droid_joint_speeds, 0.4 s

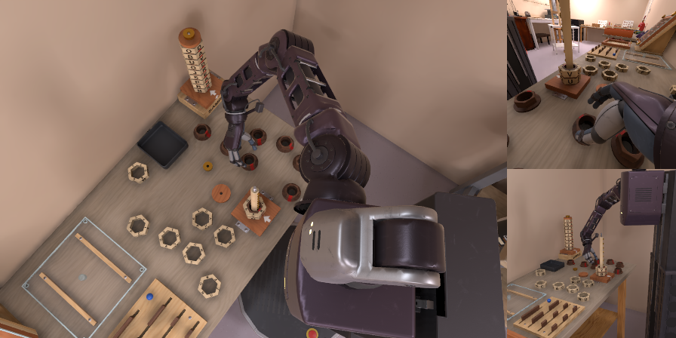R joints 50 69 -111 71 -24 60 84, 248 -332 52, -51 26 -82, 45 89 1, 51, tips 12 8 105, 20 72 106, 5 72 105, -9 34 55, -18 33 50. Torso joints 758. Base. Camera 177 49 1083, 5 -31 -95, -99 -14 0

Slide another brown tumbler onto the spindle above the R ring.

[-0.07, -0.07, 0.02, -0.11, 0.05, 0.02, -0.06, 0.35, 0.000, 0.000, 0.000, 0.000, 0.000, 0.000, 0.000, 0.000, 0.000, 0.000, 0.000, 0.000, 0.000, 0.000, 0.000, 0.000, 0.000, 0.000, 0.000]
